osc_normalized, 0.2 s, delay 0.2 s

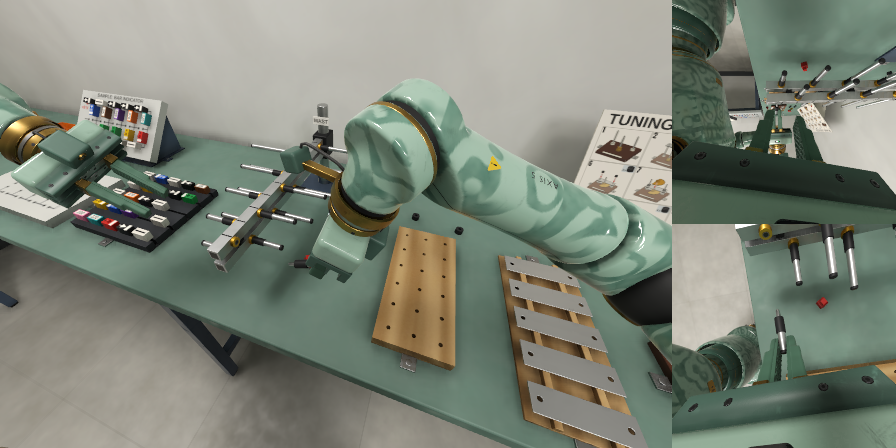R 412 109 150, 3 38 -93, 100 1 3, 9. L 410 376 208, 12 -82 -56, 97 -4 26, 28. Base. Head 17 43. Camera 213 25 431, 70 22 -68, 29 -96 0

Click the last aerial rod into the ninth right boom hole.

[0.004, 0.156, -0.019, 0.212, 0.024, -0.024, 1.00, 0.000, 0.000, 0.000, 0.000, 0.000, 0.000, 0.49, 0.000, 0.000, 0.000, 0.000, 0.000]
